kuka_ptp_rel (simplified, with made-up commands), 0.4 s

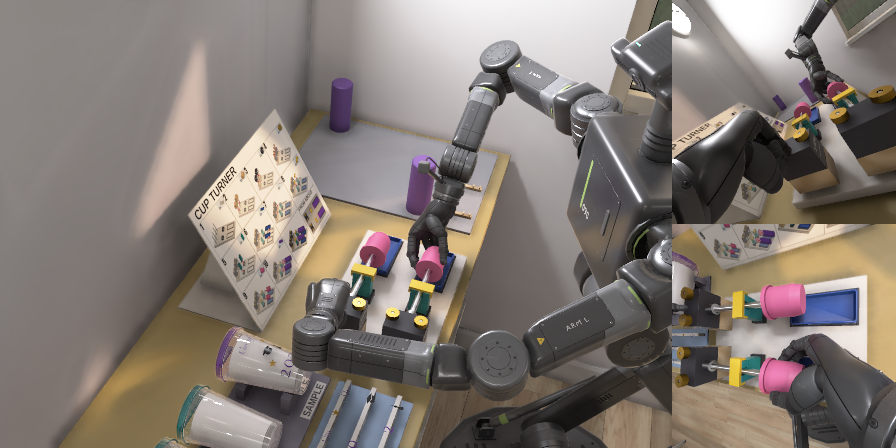R joints 75 72 -103 132 60 -34 126, 330 -131 886, -10 89 -45, 65 -29 -71, 42, tips 14 18 124, 24 75 125, 5 74 126, -10 43 56, -22 42 50. L joints 68 18 -64 41 133 -83 -92, 536 35 917, -16 -53 -83, 18 82 -55, 0, tips 21 -44 80, 17 -51 125, 6 -43 75, -10 -40 67, -22 -39 60. Torso joints 302. Base. Camera 669 1136 2029, -8 -77 -63, -100 6 6

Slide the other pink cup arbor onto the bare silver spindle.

R: PTP_REL {A1 -0.09, A2 0.06, A3 0.16, A4 -0.13, A5 0.30, A6 -0.01, A7 -0.35}
R: GRIP(26.8)
L: PTP_REL {A1 0.00, A2 0.00, A3 0.01, A4 -0.09, A5 0.02, A6 -0.07, A7 -0.06}
L: SET_index({index_x 0.0, index_y -1.1, index_z 0.0})
